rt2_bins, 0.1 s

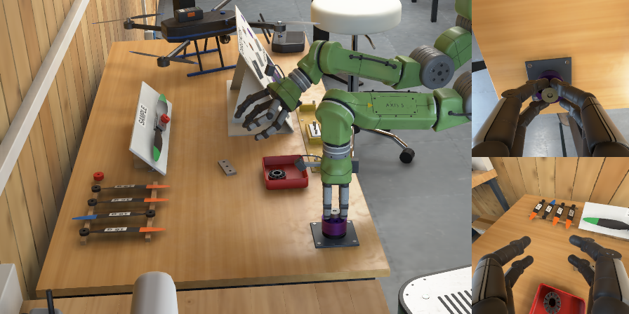R 660 -157 179, 83 9 -55, 11 -99 0, 60, tips 18 -38 147, 18 38 147, -18 38 147, -18 -38 147. L 543 114 65, 0 0 -100, -35 -94 0, 0, tips 19 6 147, 18 -10 147, -18 -8 147, -18 24 147. Base. Camera 1106 1453 994, -22 -85 -48, -96 27 -4

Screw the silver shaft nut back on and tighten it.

0 128 128 128 128 128 128 134 128 128 128 128 128 128 128 128 128 128 128 128 128 128 128 128 128 101 255 128 126 127 128 128 128 128 129 127 128 125 128 128 128 128
